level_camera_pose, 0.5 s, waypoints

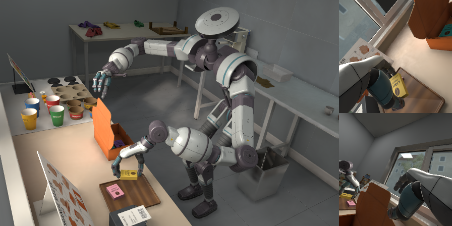R -301 759 1537, -4 60 -80, -23 -78 -58, 60, tips 21 18 153, 30 98 154, 6 99 155. L -88 940 1095, 1 98 -18, 99 2 12, 73, tips 22 -10 153, 30 -103 154, 6 -104 154. Base. Camera 1784, 5 48 87, 99 -11 0
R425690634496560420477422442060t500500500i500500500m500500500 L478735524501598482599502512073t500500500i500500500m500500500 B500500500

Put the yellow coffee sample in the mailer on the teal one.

R425690634496561420477422442059m500499500 L476727567488598481589502454059t500491500i500506500m500504499
